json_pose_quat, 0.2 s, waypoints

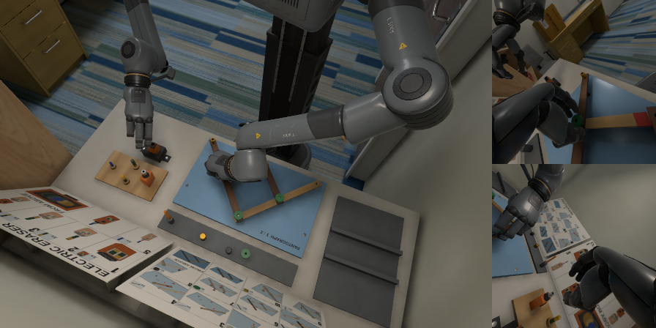R 534 -111 990, 46 11 -88, 58 72 39, 30, tips 17 23 123, 26 70 124, 6 70 124, -13 40 67. L 447 95 885, 0 2 -100, 5 100 2, 30, tips 17 -23 123, 26 -69 125, 6 -70 124, -13 -41 66. Base. Camera 749 362 1696, -40 -26 -88, -58 81 3
{"right": {"position": [0.534, -0.111, 0.990], "rotation": [0.203, 0.351, 0.904, 0.138], "gripper": 0.030, "thumb": [0.017, 0.023, 0.123], "index": [0.026, 0.070, 0.124], "middle": [0.006, 0.070, 0.124], "ring": [-0.013, 0.040, 0.067]}, "left": {"position": [0.447, 0.095, 0.885], "rotation": [0.001, -0.024, -1.000, -0.010], "gripper": 0.030, "thumb": [0.017, -0.023, 0.123], "index": [0.026, -0.069, 0.125], "middle": [0.006, -0.070, 0.124], "ring": [-0.013, -0.041, 0.066]}, "base": [0.000, 0.000, 0.000]}

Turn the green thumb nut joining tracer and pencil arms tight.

{"right": {"position": [0.534, -0.112, 0.990], "gripper": 0.031, "middle": [0.006, 0.071, 0.124]}, "left": {"position": [0.446, 0.094, 0.886], "rotation": [-0.002, 0.055, -0.998, -0.002], "index": [0.025, -0.069, 0.125], "middle": [0.006, -0.071, 0.124]}}
